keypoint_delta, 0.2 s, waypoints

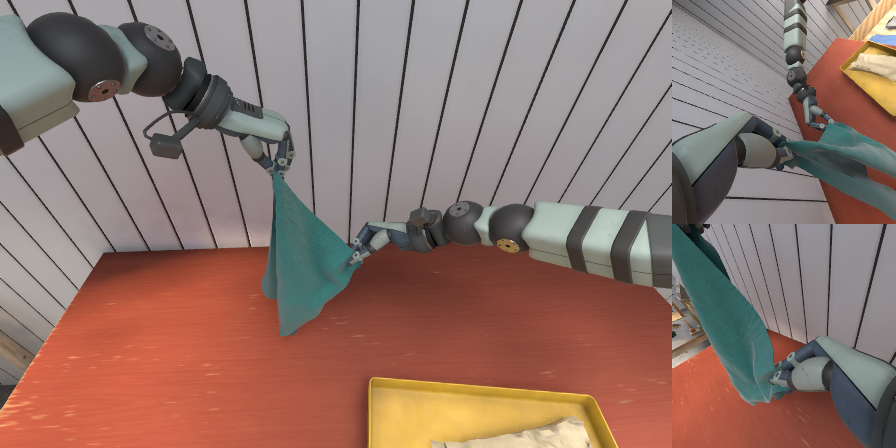R 28 436 387, -73 53 -42, -42 14 90, 0, tips 14 37 105, 18 43 106, 3 37 105, -10 39 102. L -86 263 401, 10 99 13, -96 13 -23, 0, tips 11 -40 104, 18 -41 105, 3 -42 106, -11 -38 102. Base. Head -3 42. Camera 1541, 0 67 74, 100 0 0

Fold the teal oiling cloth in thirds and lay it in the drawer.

R506486496508513503505513511t505542472i496473484m502489493r500501500 L496502503497501490496502495t508463474i497524486m501515491r500500500 B500500500 E499500
